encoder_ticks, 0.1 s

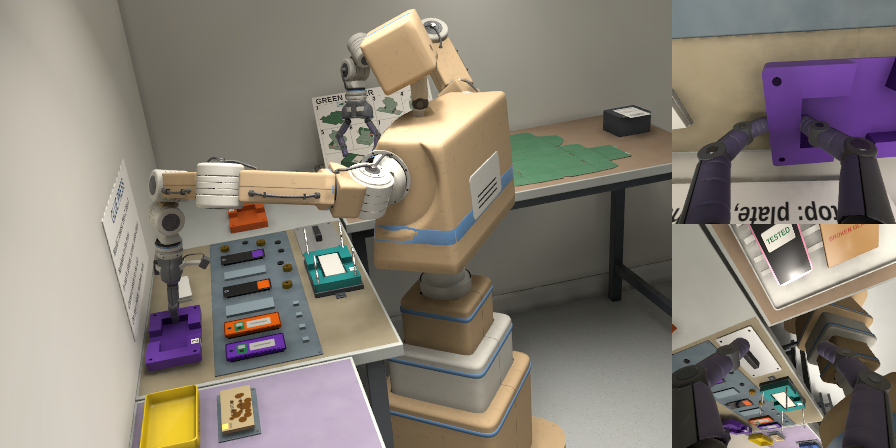R joints 143 43 -124 104 -73 44 -45, 372 -285 185, -6 23 -97, -97 -24 0, 68, tips 0 -43 146, 0 42 147. L joints 115 45 -124 76 -73 13 69, 478 450 38, 10 7 -99, -64 77 -1, 25, tips 0 21 146, 0 -20 145. Torso joints 398. Base. Camera -634 1449 810, 50 -77 -39, -86 -49 -12
3673,2537,633,3228,1215,2550,1537,68,0,-43,146,0,42,147,3357,2559,642,2908,1217,2191,2834,25,0,21,146,0,-20,145,398,0,0,2048

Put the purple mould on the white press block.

3673,2537,633,3229,1215,2549,1537,69,0,-43,146,0,42,147,3393,2539,672,3008,1175,2190,2914,10,0,-6,133,0,18,126,398,0,0,2048
